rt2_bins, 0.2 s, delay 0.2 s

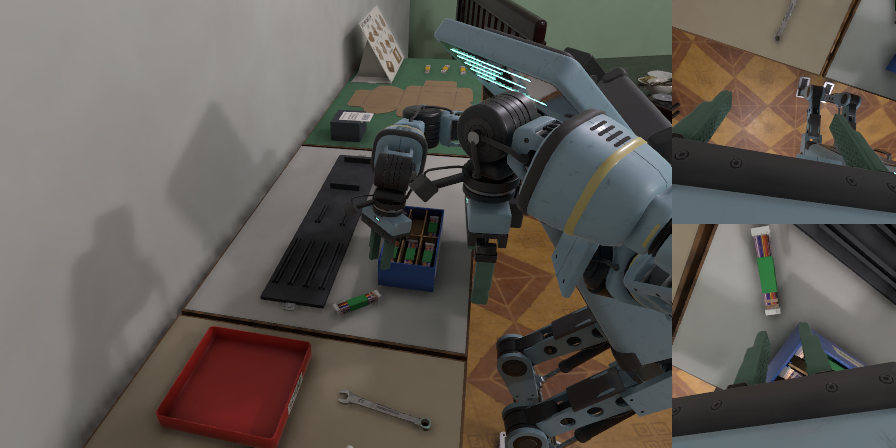R 481 55 95, 12 10 -99, 66 -75 0, 33. L 314 357 330, 0 0 -100, 0 -100 0, 110. Base. Camera 392 938 781, 17 -82 -55, -98 -18 -4

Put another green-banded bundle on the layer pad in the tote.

0 129 131 128 129 127 125 178 128 128 128 128 128 128 0 128 128 128
